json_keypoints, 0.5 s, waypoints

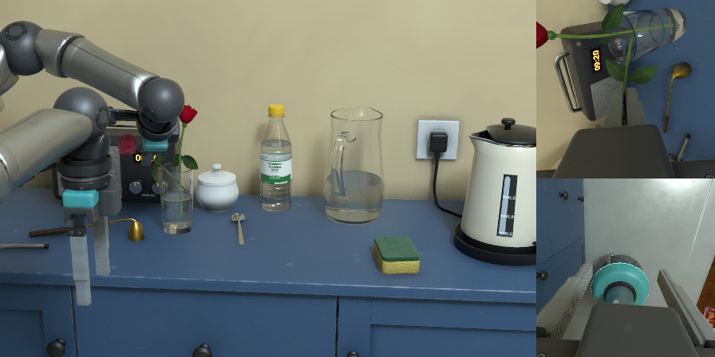R 401 3 127, 0 0 -100, 0 -100 0, 80. L 380 429 165, -30 71 -64, 13 -63 -76, 3. Camera 716 -982 620, -8 94 -33, 100 8 0
{"right": {"points": [400.9, 3.0, 247.1, 401.0, 53.1, 127.1, 400.9, -46.9, 127.1]}, "left": {"points": [415.5, 343.9, 241.5, 381.3, 421.9, 156.2, 378.2, 436.4, 173.7]}}

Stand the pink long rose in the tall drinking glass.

{"right": {"points": [401.0, 2.9, 246.8, 401.1, 53.0, 126.8, 401.0, -47.0, 126.8]}, "left": {"points": [426.3, 354.8, 255.1, 384.9, 425.2, 166.3, 382.6, 442.2, 184.2]}}
